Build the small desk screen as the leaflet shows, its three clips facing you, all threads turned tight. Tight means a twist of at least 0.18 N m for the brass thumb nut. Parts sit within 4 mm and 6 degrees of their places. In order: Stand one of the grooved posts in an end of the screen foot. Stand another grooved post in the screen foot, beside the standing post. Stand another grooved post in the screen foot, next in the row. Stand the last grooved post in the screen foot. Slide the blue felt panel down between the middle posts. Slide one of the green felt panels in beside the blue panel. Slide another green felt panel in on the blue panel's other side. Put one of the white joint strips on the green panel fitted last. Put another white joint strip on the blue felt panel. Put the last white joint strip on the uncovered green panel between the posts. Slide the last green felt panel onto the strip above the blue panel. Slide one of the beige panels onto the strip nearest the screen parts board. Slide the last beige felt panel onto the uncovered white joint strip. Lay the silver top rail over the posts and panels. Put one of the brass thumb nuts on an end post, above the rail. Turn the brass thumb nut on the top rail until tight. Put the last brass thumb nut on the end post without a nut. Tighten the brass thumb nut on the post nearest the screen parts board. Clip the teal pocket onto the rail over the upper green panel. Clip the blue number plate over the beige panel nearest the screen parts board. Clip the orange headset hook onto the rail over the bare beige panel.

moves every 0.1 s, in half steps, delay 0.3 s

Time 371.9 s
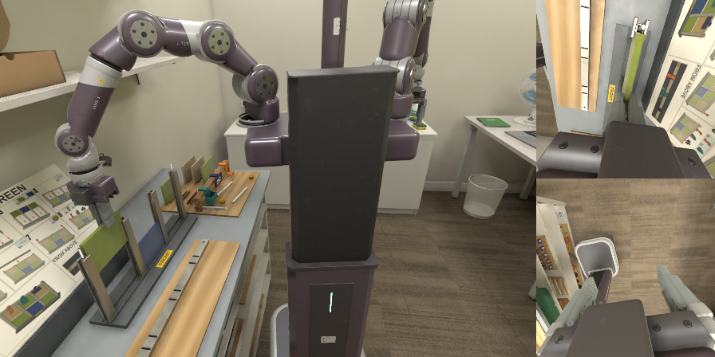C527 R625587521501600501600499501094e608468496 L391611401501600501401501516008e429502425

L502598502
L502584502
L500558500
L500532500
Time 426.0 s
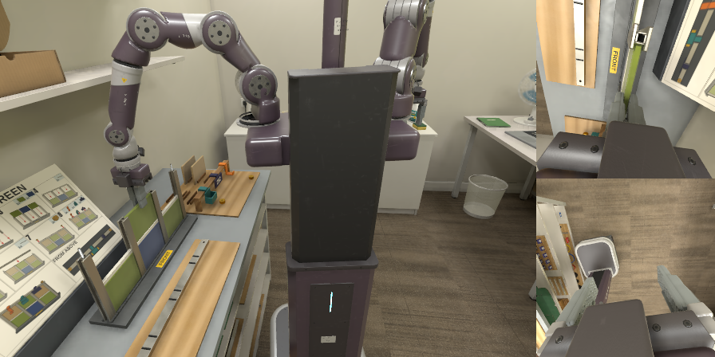C527 R626588521500600501600500501094e608468496 L396614437499600500401499516008e428496445

hold
hold
L502494500
L502482500
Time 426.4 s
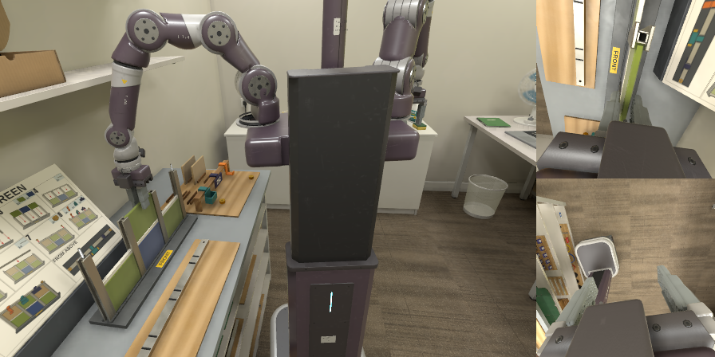C527 R625587521501600501600499501094e608468496 L397615437500600500401500516020e428496445

L502470502
L503468518
L506472538
L510476566
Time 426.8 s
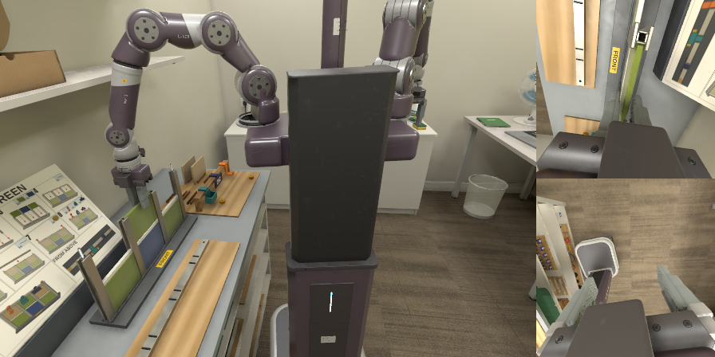C527 R625587521501600501600499501094e608468496 L396613437499600500401499516020e429494446

L511478590
L514480605
L515480613
L515480617502502498500
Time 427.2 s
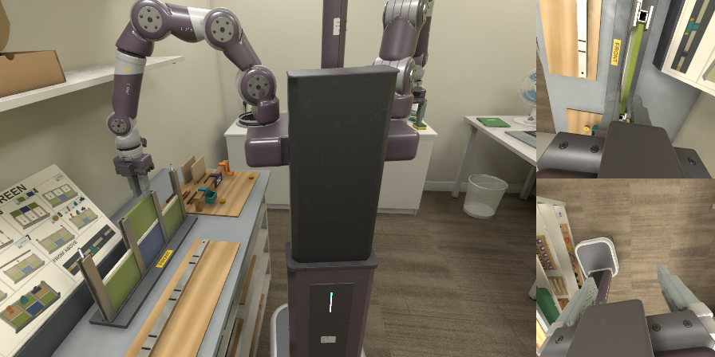C527 R625587521501600501600499501094e608468496 L397608444499600500401499516020e431490451

L515482621
L515482627
L517482629
L517480627
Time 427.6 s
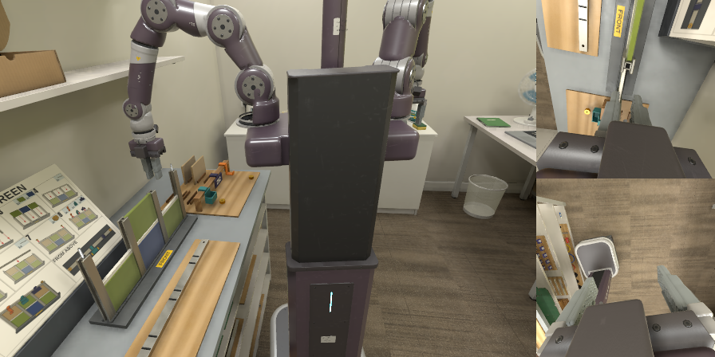C527 R625587521501600501600499501094e607468496 L400604467500600499401500517020e434486466

L515480629
L515482627502502500500
L515486625
L511492626
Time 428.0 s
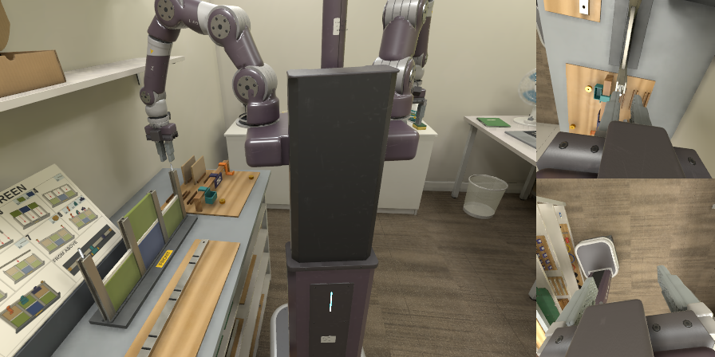C527 R625587521501600501600499501094e607468496 L403600494500600499401500517020e438484481

L507502624
L501522618
L494542609
L485566589
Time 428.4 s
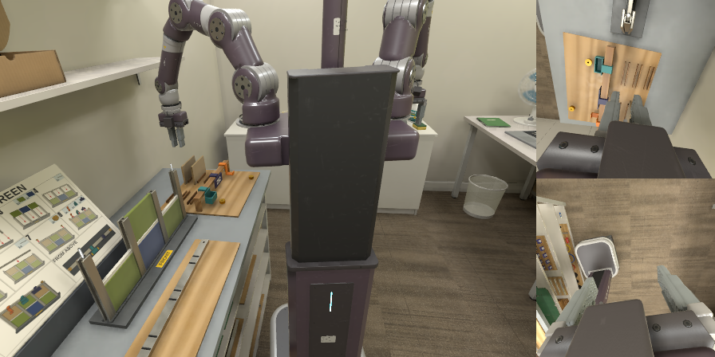C527 R625588521501600501600499501094e608468496 L406597521500600499402500518020e442487496

L478584565
L472596540
L473594520
L482576505
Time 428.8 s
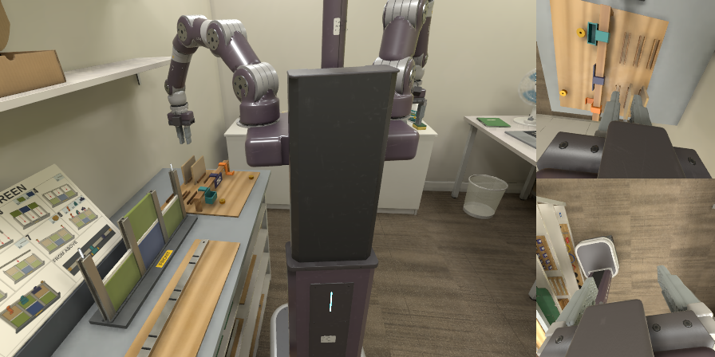C527 R625588521501600501600499501094e608468496 L404606544500600499402500518020e440500510

L492552500
L498526498
hold
hold
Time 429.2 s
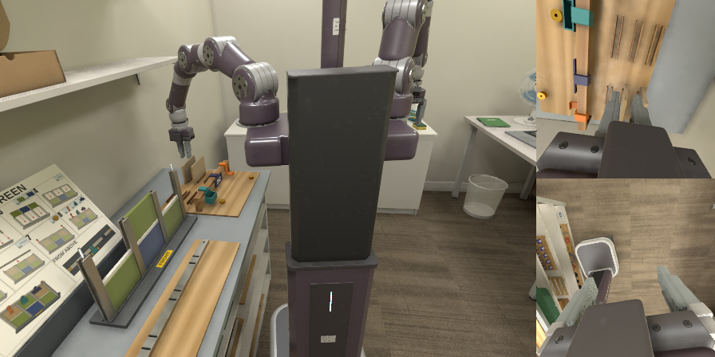C527 R625587521501600501600499501094e608468496 L399626550501600499402501518020e435522515

hold
hold
hold
L500498498
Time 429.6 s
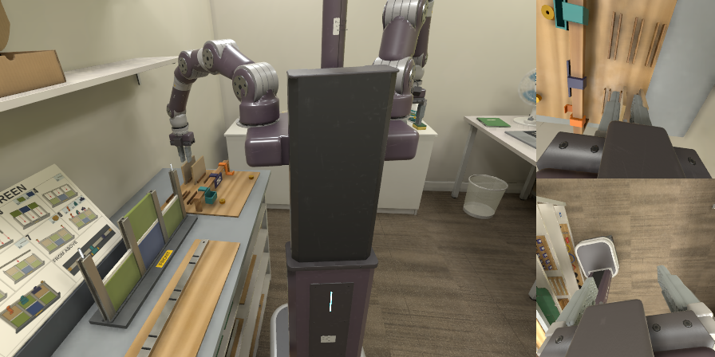C527 R625588521501600501600499501094e608468496 L399628550500600500402500518020e435523515

L500498496
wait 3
B504499500
B515498500
B529496499
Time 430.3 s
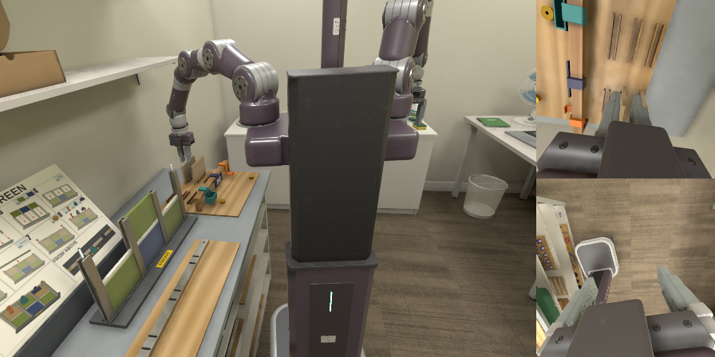C527 R625588521501600501600499501094e608468496 L399628550500600500402500518020e435523515

B542493499
B549492499
B550492499
B544493499
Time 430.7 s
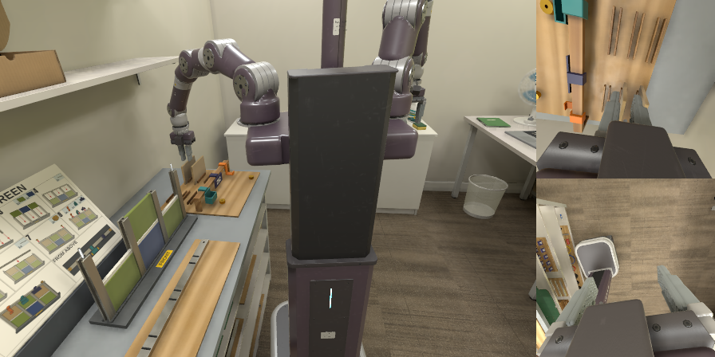C527 R626587525501600501600499500094e608468502 L399627554500600501402500518020e436523521

B534494500
B520497500
hold
hold
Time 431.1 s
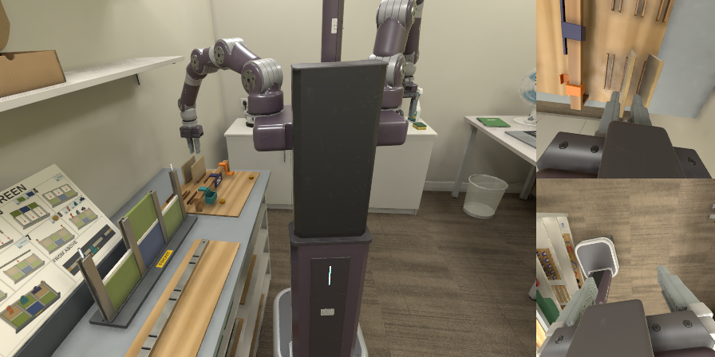C527 R630588550501600500600499500094e612467525 L404629580500600499402500519020e440522545

hold
hold
hold
hold
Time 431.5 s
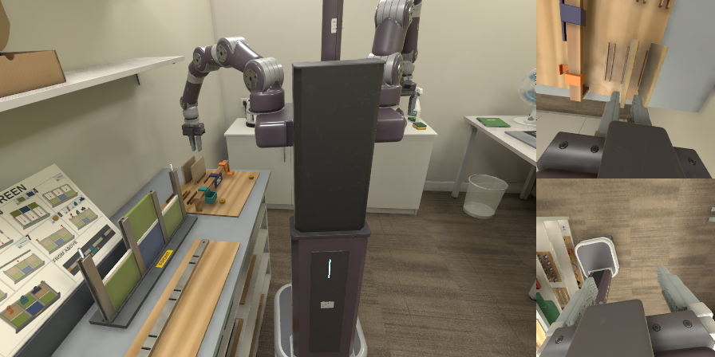C527 R631587551501600501600499500094e613467526 L404628581500600500402500518020e440522546

hold
hold
hold
hold
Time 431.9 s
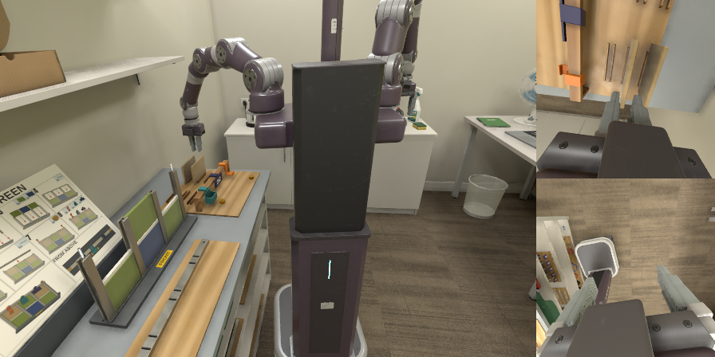C527 R631588552501600500600499500094e613468527 L404628582500600500402500518020e440523546

L500506498
L500516498
L498520494
L498516494
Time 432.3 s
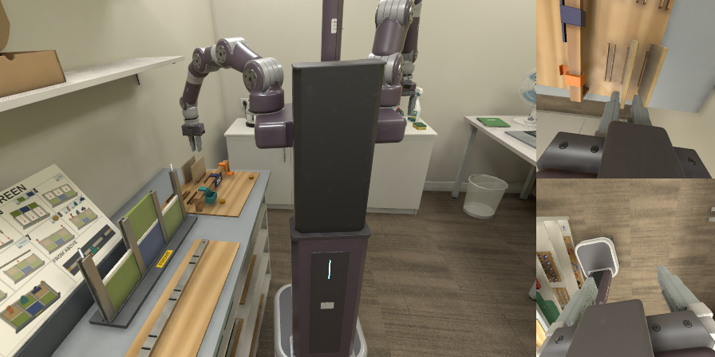C527 R630587552501600501600499500094e613468527 L404628581500600500402500518020e440523546

L498508496
hold
L502498498
hold
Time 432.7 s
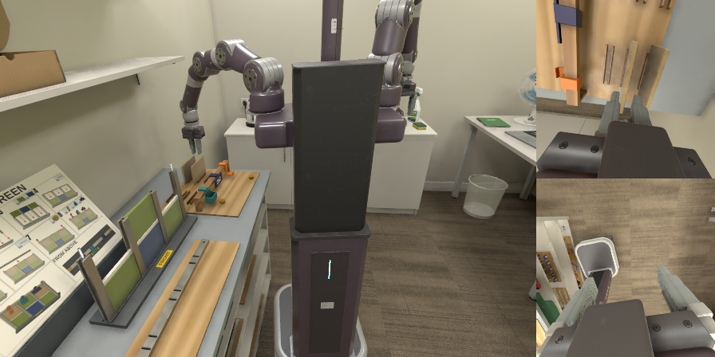C527 R631588552501600500600499500094e613468527 L403632581500600500402500518020e439526546

hold
hold
L500510498500502500500
L500526498
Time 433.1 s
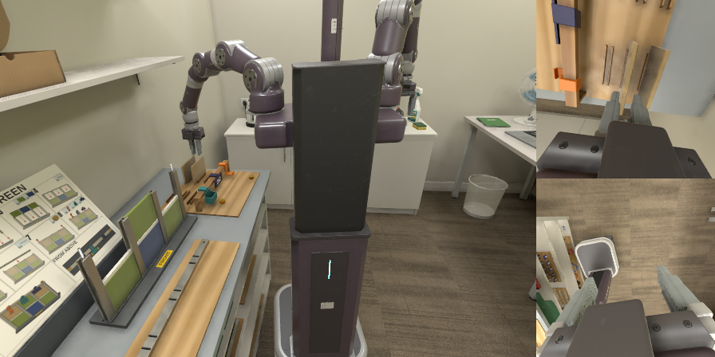C527 R631588552501600500600499500094e613468527 L403632581500600500402500518020e439527546

L502538500
L502540500500500500500
L502534498
L500526498
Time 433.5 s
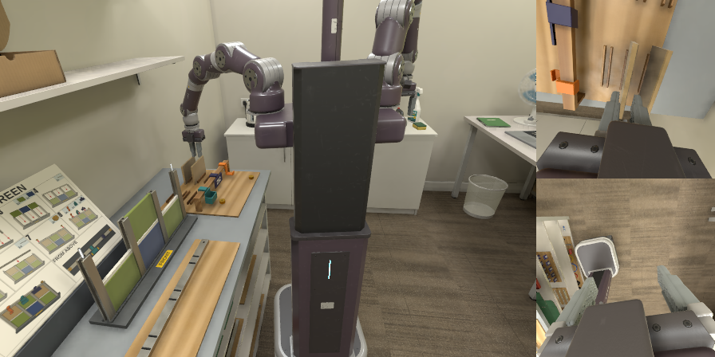C527 R631588552501600501600499500094e613468527 L403636581500600500402500519020e439529547

L500512498
hold
L502498498
L502498498500500500487
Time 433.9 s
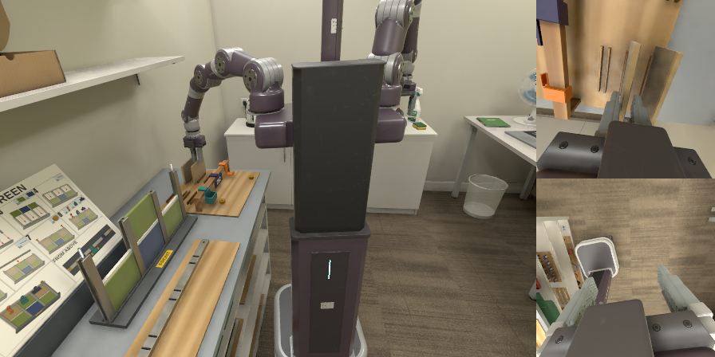C527 R630588552501600501600499500094e613468527 L403644581500600499402500519020e439538547

hold
hold
hold
hold
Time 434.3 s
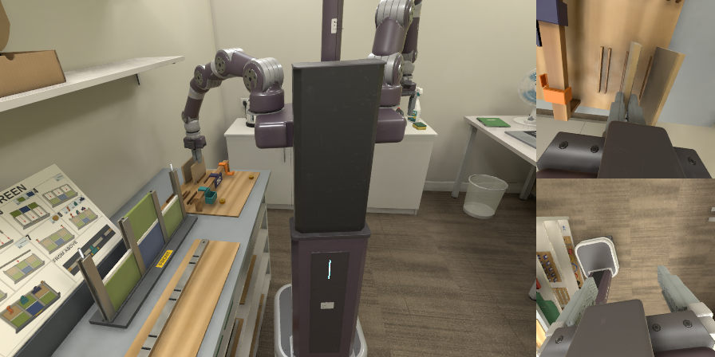C527 R631588552501600501600499500094e613468527 L403644581500600499402500519008e439538547

hold
L502482500
L502466496
L511454477
L521450455
L534444430
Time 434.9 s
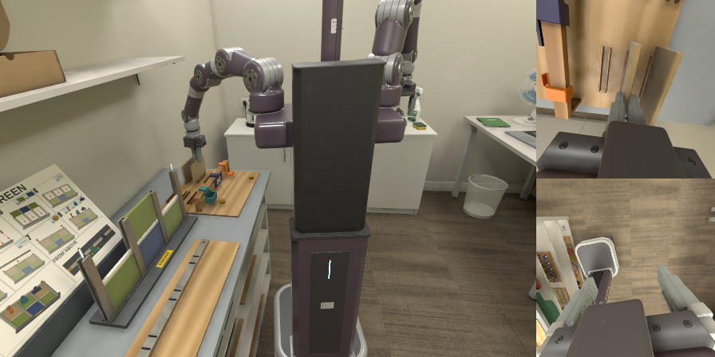C527 R630587552501600500600499500094e613468527 L403641581500600499402500519008e439534547

L541440410
L546436395
L548436389
L543434385
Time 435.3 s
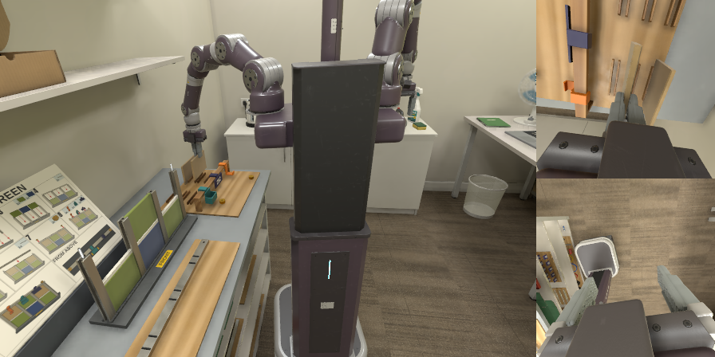C527 R630588552501600500600499500094e613468527 L408631570500600500402500519008e439521543

L537432384498498498500
L529432382
L523430378
L513428379
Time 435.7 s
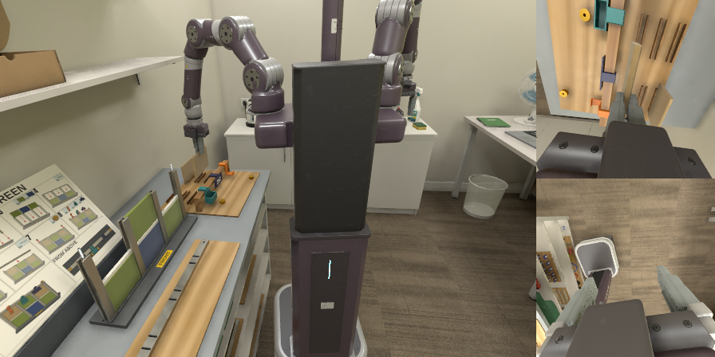C527 R631588552501600500600499500094e613468527 L418616545500600501402499519008e443496528

L501426382
L489426380
L479426383
L468428388498498498500
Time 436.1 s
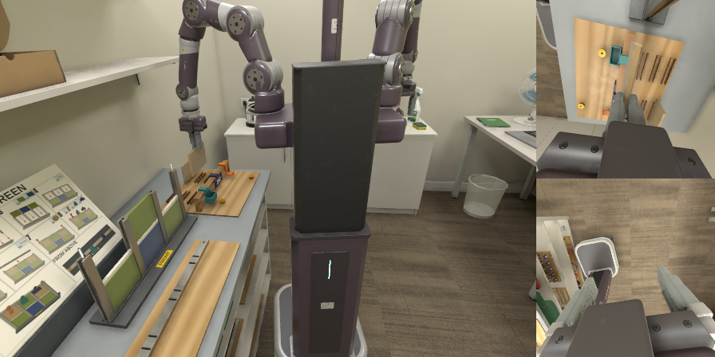C527 R631588552501600500600499500094e613468527 L421603523500600501402500518008e447484514

L458428390
L450432393
L446440397
L446460405
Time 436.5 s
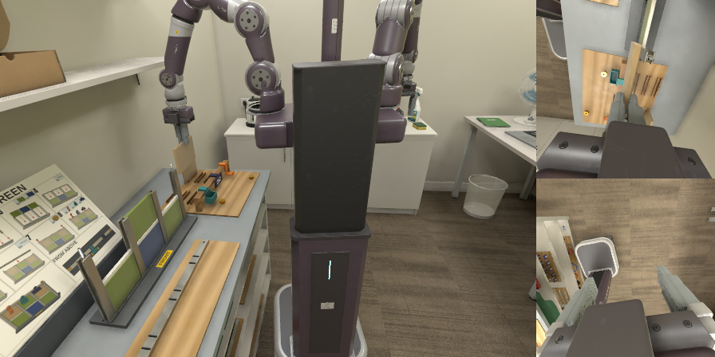C527 R631588552501600501600499500094e613468527 L415586496500600501402500518008e454471494

L453484421
L471510448
L487526475
L495520490
